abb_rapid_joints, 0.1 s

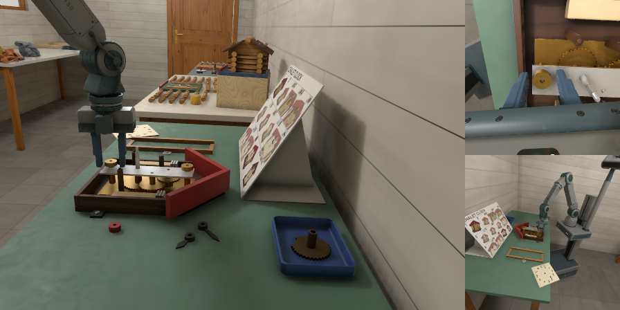R joints 6 27 22 118 -16 37 134, 488 92 890, 0 1 -100, 95 -31 0, 39. Torso joints 496. Base. Camera 415 -680 1186, 41 84 -35, 91 -42 5
MoveAbsJ [6.4,27.4,22.1,117.9,-15.9,37.3,134.3], vmax, fine, tool0;
g_MoveTo 39.1;
Set_torso [496.5];
Set_base [0.0,0.0,0.0];

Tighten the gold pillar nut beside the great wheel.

MoveAbsJ [12.9,28.9,30.4,117.8,-23.1,38.9,112.3], vmax, fine, tool0;
Set_base [-0.1,0.0,0.0];
